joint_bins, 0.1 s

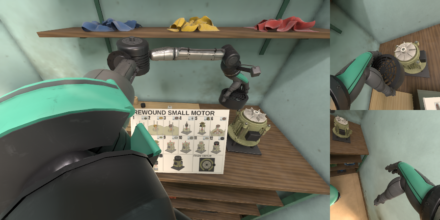R joints 113 104 -58 126 -72 101 -161, 259 -376 481, 0 0 -100, 99 14 0, 96, tips 15 -12 123, 21 106 124, 4 106 125, -13 107 122, -28 104 102. L joints 106 59 -107 88 84 -53 25, 585 294 266, -1 0 -100, -99 16 1, 96, tips 14 12 122, 22 -115 118, 4 -115 122, -13 -111 120, -28 -105 102. Torso joints 410. Base. Head 57 39. Camera 50 72 580, 42 65 -63, 84 -55 -1

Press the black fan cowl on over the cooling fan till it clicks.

128 127 129 127 128 129 128 255 128 128 128 128 128 128 128 128 128 128 128 128 128 128 128 130 117 125 118 142 131 112 255 129 129 128 128 128 128 128 128 128 129 130 128 128 128 128 127 128 128 128 128 128
